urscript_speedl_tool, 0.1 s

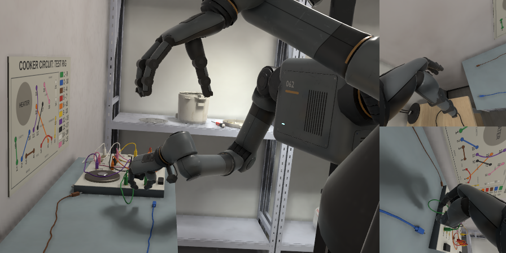R -120 396 1147, -4 83 56, -99 -11 9, 6, tips 16 31 124, 25 62 125, 6 44 75, -13 40 67. L -20 52 665, 0 100 0, 93 0 36, 96, tips 17 13 122, 29 -106 123, 6 -107 125, -18 -107 121. Base. Camera 468, 1 17 99, 100 -8 0

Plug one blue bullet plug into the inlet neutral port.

speedl(in_tool([0.004, -0.124, 0.076, 0.01, -0.17, 0.42]), a=5) # right
rq_move(238) # right
set_thumb([0.000, 0.000, 0.000]) # right
set_index([0.000, 0.000, 0.000]) # right
set_middle([0.000, 0.000, 0.000]) # right
set_ring([0.000, 0.000, 0.000]) # right
speedl(in_tool([0.000, 0.000, 0.000, 0.00, 0.00, 0.00]), a=5) # left
rq_move(0) # left
set_thumb([0.000, 0.000, 0.000]) # left
set_index([0.000, 0.000, 0.000]) # left
set_middle([0.000, 0.000, 0.000]) # left
set_ring([0.000, 0.000, 0.000]) # left
set_base([0.000, 0.000, 0.00])
